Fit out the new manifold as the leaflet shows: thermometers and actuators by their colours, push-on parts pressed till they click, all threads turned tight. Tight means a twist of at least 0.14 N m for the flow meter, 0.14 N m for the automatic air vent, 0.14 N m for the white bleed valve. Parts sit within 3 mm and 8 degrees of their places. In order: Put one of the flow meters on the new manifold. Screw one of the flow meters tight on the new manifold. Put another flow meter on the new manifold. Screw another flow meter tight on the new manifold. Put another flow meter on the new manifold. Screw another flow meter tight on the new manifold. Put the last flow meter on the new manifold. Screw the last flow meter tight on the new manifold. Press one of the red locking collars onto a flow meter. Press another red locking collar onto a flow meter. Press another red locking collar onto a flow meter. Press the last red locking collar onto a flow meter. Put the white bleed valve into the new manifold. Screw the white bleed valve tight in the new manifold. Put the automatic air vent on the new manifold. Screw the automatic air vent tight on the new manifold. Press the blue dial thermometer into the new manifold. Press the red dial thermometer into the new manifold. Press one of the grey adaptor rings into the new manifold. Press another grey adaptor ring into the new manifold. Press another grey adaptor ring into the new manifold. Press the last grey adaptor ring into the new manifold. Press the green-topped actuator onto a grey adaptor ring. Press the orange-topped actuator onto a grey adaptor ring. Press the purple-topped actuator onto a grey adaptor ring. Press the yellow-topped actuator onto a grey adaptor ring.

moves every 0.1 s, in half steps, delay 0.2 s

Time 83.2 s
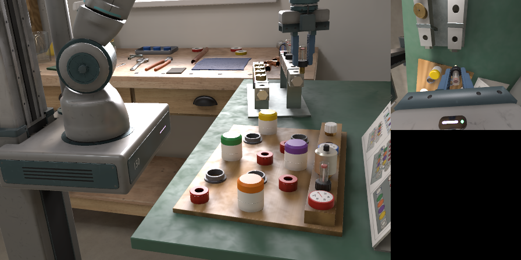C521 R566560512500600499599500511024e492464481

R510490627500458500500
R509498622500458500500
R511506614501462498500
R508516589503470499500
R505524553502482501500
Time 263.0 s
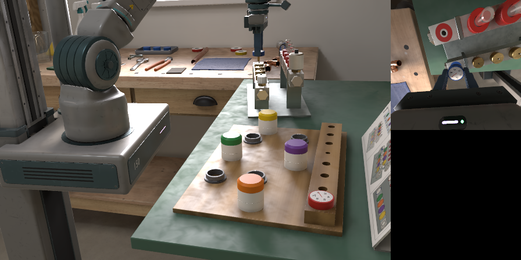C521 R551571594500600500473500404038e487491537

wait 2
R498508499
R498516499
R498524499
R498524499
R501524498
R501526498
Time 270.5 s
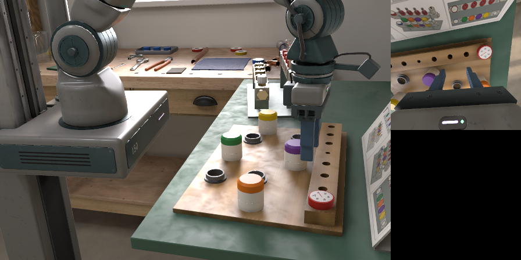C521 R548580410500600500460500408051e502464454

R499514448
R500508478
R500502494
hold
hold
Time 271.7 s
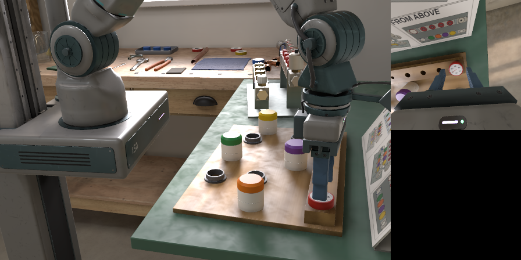C521 R548587394500600500459500409051e505470445

R499516502
hold
R500500500
hold
R500500500500500500460
R500500500500500500460
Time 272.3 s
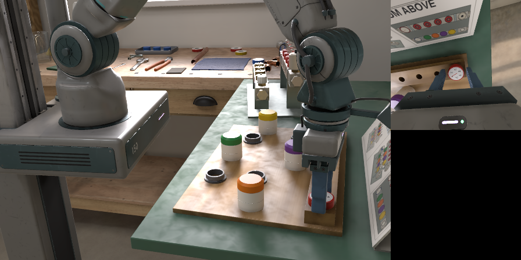C521 R548591394500600500459500409051e507472444

R500500500500500500460
R500500500500500500490
R500498500500500500490
R500486500500500500490
R500470500
R500454500e487480521
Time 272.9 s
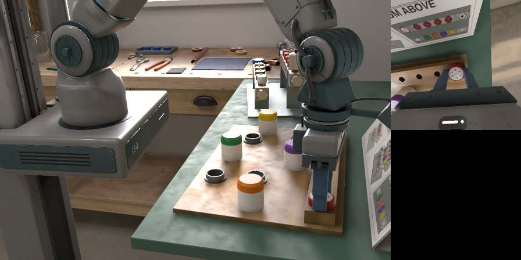C521 R548590394500600500459500409037e506471444

R500446504
R503450520
R504458545
R510458577499498502500
R514454605499496502500
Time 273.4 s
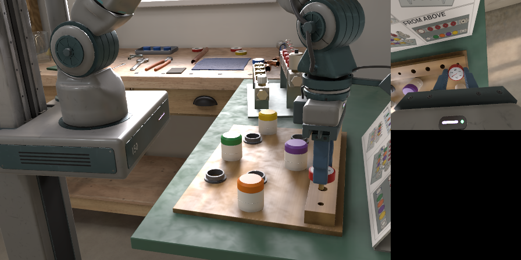C521 R548578398500600500459500409037e502465450

R516452621500494500500
R515454624
R515454624500496500500
R516456627500496500500
R516458627502494501500
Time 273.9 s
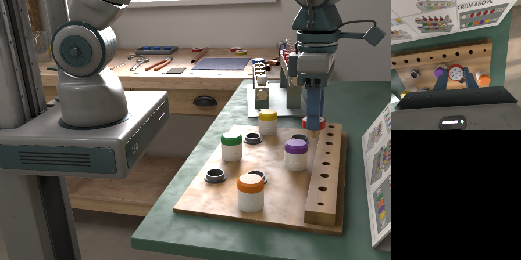C521 R552566428500600499462499407037e492455467

R516460627
R516462627502496501500
R517462630500496500500
R516464627500494500500
R516464627
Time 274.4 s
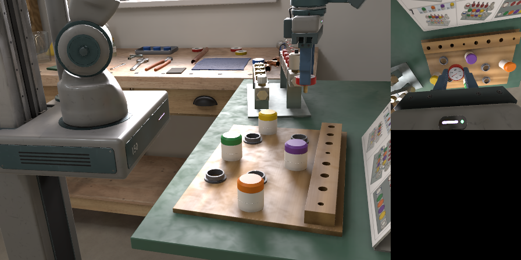C521 R556556461500600499466500406037e483450479

R518468628500496500500e491502544
R517468630500494500500
R516470631
R517470630502496501500
R518474628502496501500
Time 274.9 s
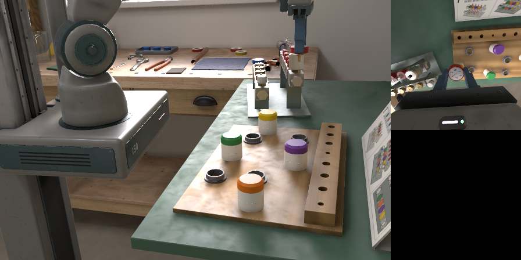C521 R561547495500600499470499405037e481451489

R517476630502494501500
R516478631500494500500
R516480631
R518484632501496498500
R518488632503494499500
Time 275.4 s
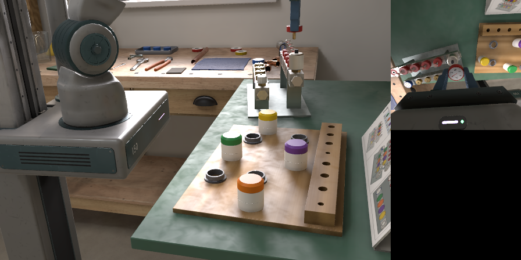C521 R565541529500600499474499403037e485456502

R519494630e531552568
R516500631500496500500
R516508633500496500500
R517516630500494500500
R519530620
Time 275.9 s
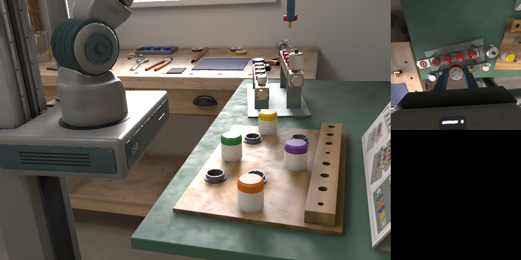C521 R569540563500600499478499403037e494471519

R518544613503496499500
R513566591
R511582569503498499500
R507574542
R503554519
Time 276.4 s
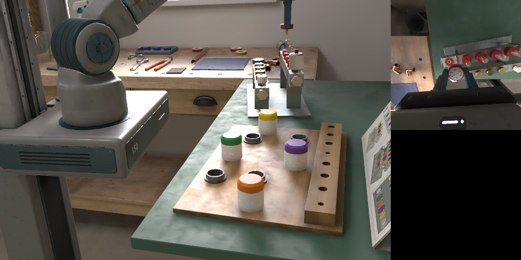C521 R572554590500600499481499402037e505499534

R500526504
hold
hold
hold
hold
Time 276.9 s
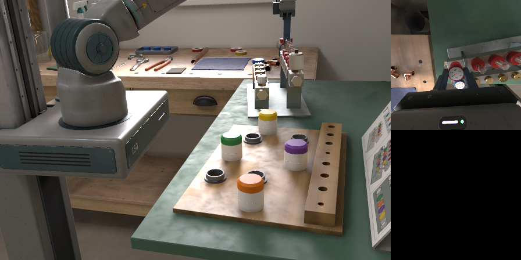C521 R573561592500600500481500402037e506503535

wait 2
R500508500
R500518500
R497526501
R498526499500498500500
R499524497
R501524498
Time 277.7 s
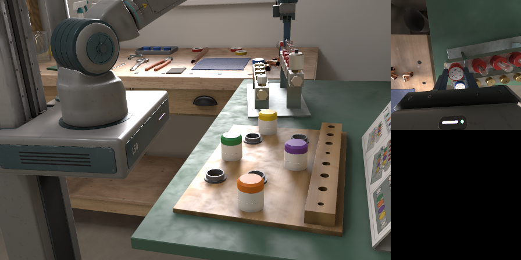C521 R573565592500600500481500402037e505503536

R500530500
R500530500
R500534500
R500538500
R500532500
